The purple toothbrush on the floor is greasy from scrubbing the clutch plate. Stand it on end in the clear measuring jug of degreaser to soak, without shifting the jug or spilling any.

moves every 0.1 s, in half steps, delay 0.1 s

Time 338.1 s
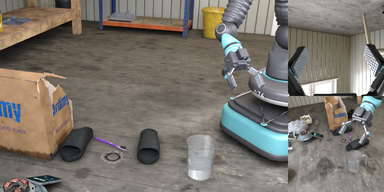C523 R587609532522561424595504532096e620495607

hold
R500506500
R500518500e500518500
R500532500e502534502
R500536500e505538503
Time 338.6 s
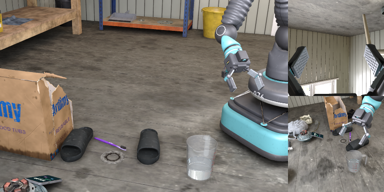C523 R587613532522561424595504532096e619498607

R500524500e502526502
hold
hold
hold
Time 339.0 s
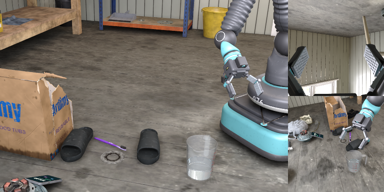C523 R587616532522561424595504532096e620502608

hold
R483504511502498502500
R463510524505496505495
R441514538507494509500
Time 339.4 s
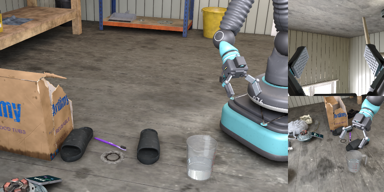C523 R584617534523563426594506533096e618502608

R427518548510492511490
R416522556512492512500
R410528559514492514488
R408528561514490514500
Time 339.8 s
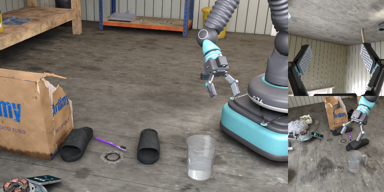C523 R567622545521570432591511539081e609505611

R408530561514490514495
R410530561514490514500
R410532561516490514496
R408534561516490514500
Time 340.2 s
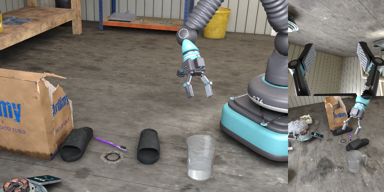C523 R548628558519579441587515548071e599511613

R408536559517490516495
R410536559517490516500
R412538560516490514495
R412540560514490514500
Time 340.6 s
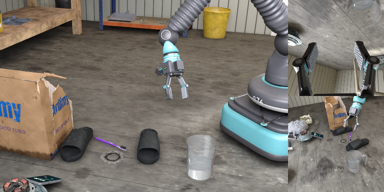C523 R528636571515587452581517556060e588519616

R412540559514490514495
R412542559517490516500
R412544559517490516495
R412546559517488516500
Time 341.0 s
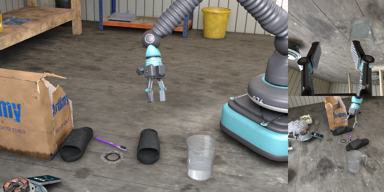C523 R510644584509592463575518564050e578529619

R414548558519488515496
R416550558519488515500
R416550556519488515495
R416552558519488517500
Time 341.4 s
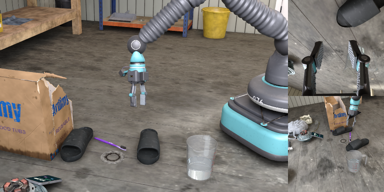C523 R492655596503597475567517573040e568542621

R418556556519488517495
R418560556519486519500
R420562555521486519495
R421564553521486519500
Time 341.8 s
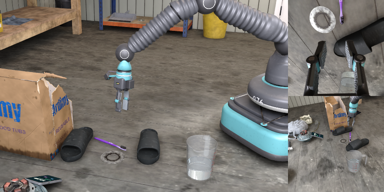C523 R475667609492599489557513581029e560557624

R425568550523484519500
R428574546524482521500
R432578541524482521500
R442578531521486519500
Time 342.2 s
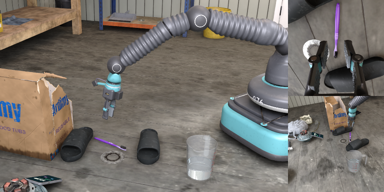C523 R459682619480598503545506589030e554577625

R453572522519488517500
R465558510514490514500
R478542501509492509500
R487520496505496505500
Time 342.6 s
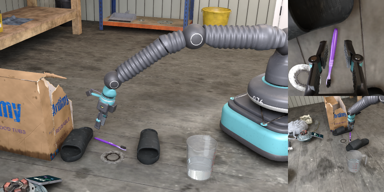C523 R452694623471595512539500592030e553592624

R495508497
R500500498
hold
hold
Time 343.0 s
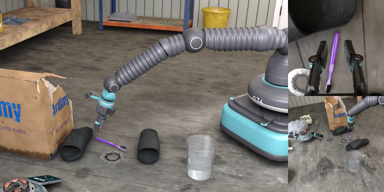C523 R451695622470595512538500592030e553593623

R500520500
R498540500
R500554500
R498548500500500500500
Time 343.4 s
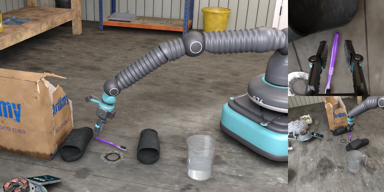C523 R451702622470595512538500592030e553601623

R498542500
R496534501
R496520501
R498512502
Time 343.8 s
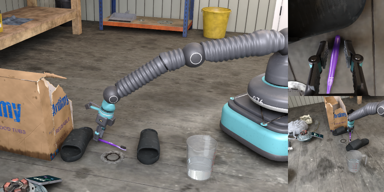C523 R451709622471595512538500592030e554610623

R498506502500500500490
R500506502500500500490
R500506500500500500490
hold
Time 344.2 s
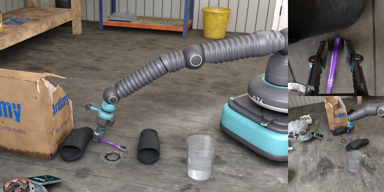C523 R450709622471595512538500592025e554612624

R500506500500500500490
R500506502500500500490
R500506502500500500485
hold
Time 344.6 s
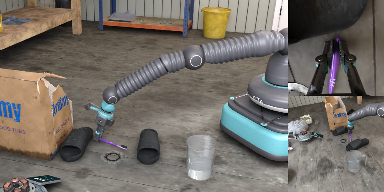C523 R450709623471595512538500592012e554612624

hold
hold
hold
R502496500
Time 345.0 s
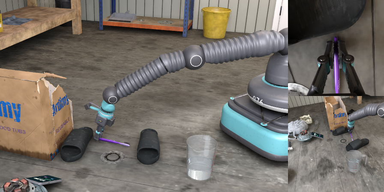C523 R450709623471595512538500592006e554612624

R502482498
R502454498
R504436497
R509436494
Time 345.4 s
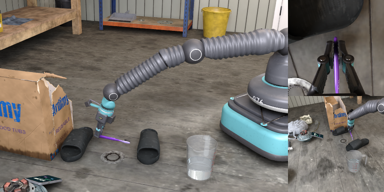C523 R451703622470595512538500593006e553606624

R513454492
R509474494
hold
hold
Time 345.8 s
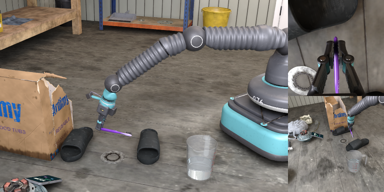C523 R453695621471595512538500592006e553592623

R500500500
hold
R502488500498500500500
R506468497494498503500
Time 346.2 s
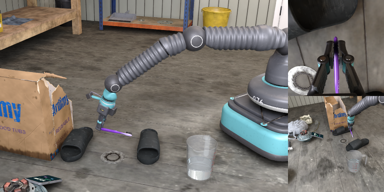C523 R453695621471595512538500592006e553591623

R511442494489496506500
R522424488485494508500
R535412480482492515500
R550410472483492521500
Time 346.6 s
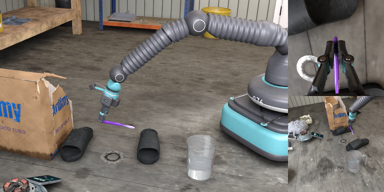C523 R457680619463593501534512593006e556569625

R561416466488492526500
R573424460492494528500
R580430457495496529500
R584434456499500531500
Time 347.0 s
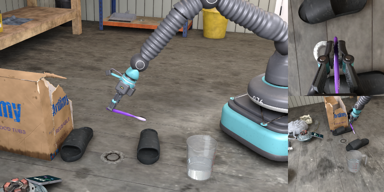C523 R472663611445583493525525593006e567542623

R586442454505502530500
R586444454509504529500
R586446454511506529500
R587446452511508529500
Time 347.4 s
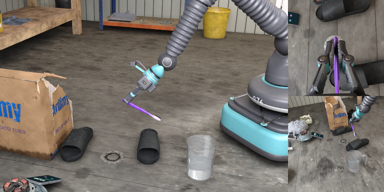C523 R488652602429571497522526594006e577530617

R587448452513508528500
R587450452515510528500
R589452451515510528500
R589452449515510528500
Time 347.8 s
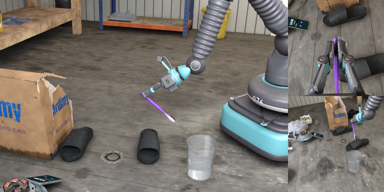C523 R509639591415552510524521595006e592520602

R589454449515508530500
R591458447515508532500
R592462445515508532500
R592466445515508532500
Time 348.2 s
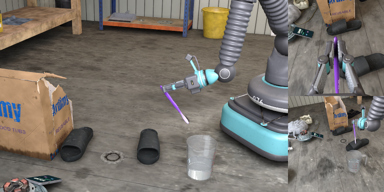C523 R529630581407531519525516596006e603519587

R592470445516510534500
R593474447516510536500
R591480447516508536500
R587488450516508536500
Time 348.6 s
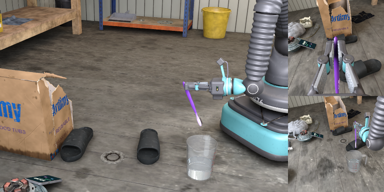C523 R549624570404505528528511595006e614526569

R582496453516508536500
R578504455516510538500
R569514461516508536500
R557522467513508530500
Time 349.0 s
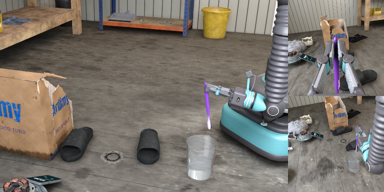C523 R565624562408477532532507595006e622541551

R544524473510506525500
R531522481509504519500
R518516489506502511500
R508506497
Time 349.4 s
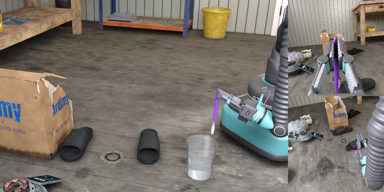C523 R573628558413463534534505594006e625552544

hold
R500500500
hold
R500504500
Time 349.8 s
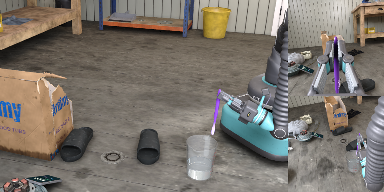C523 R573628557414462534534505594006e625554543

R498522502
R497546507498502502500
R498574511499502504500
R498592512
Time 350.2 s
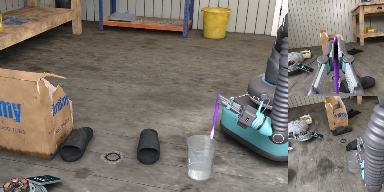C523 R573637559415461535535506593006e623563540

R500602510498500502500
R499602504498500500500
R498594502
R500582500
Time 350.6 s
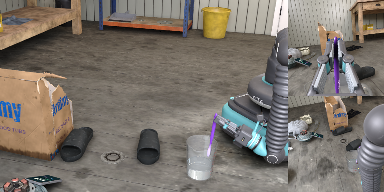C523 R573658560415460535535507593006e621585536

R500566500
R500550500
R500536500
R500524500
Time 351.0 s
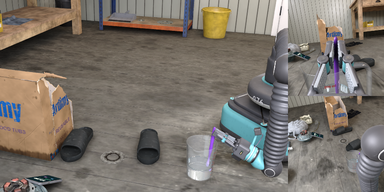C523 R573670560415460535535507593006e621596535

R500514500
R500510500
hold
hold
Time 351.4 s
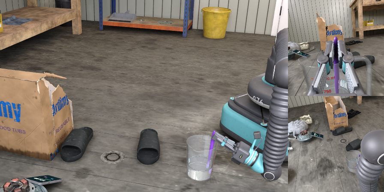C523 R573672560415460535535507593006e621599535

hold
R500500500500500500524
hold
hold
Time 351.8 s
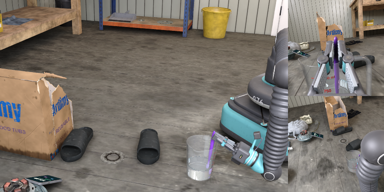C523 R573672560415460535535507593006e621599535

hold
hold
hold
R504494499
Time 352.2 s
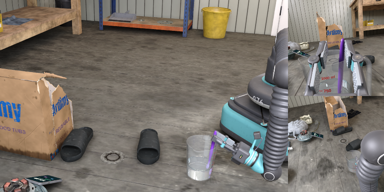C523 R573672560415460535535507593030e621599535

R514484496500500498500
R527468490497500492530
R542450481494500485500
R551432478490500477540
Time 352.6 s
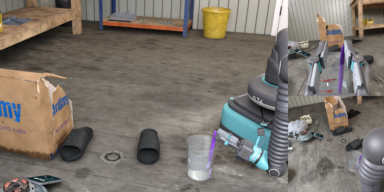C523 R578666558413466535535507593033e628589533

R553422477490500475540
R549426480490502475540
R542436483491502479531
R527456490494502485500
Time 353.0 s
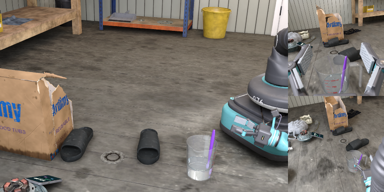C523 R588651553409484537536507593096e642563535

R512480496
hold
hold
hold
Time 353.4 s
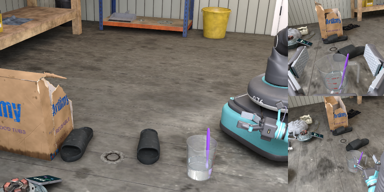C523 R590648553408487538537507593096e644559537

hold
hold
hold
hold
